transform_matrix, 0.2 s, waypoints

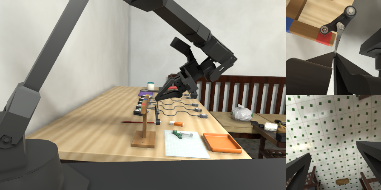R 397 -469 253, 5 4 -100, 7 100 4, 66. L 310 213 177, 18 81 -55, -98 17 -8, 1. Camera -215 302 278, 98 -8 -18, -8 -100 2
right matrix: -0.996 0.074 0.050 0.397 0.076 0.996 0.038 -0.469 -0.048 0.041 -0.998 0.253; gripper: 0.066
left matrix: -0.031 -0.983 0.182 0.310 -0.557 0.168 0.813 0.213 -0.830 -0.077 -0.553 0.177; gripper: 0.001

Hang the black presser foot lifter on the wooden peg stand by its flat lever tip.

right matrix: -0.996 0.073 0.050 0.397 0.075 0.996 0.036 -0.469 -0.047 0.040 -0.998 0.253
left matrix: -0.030 -0.983 0.180 0.310 -0.556 0.166 0.815 0.215 -0.831 -0.075 -0.551 0.177; gripper: 0.000
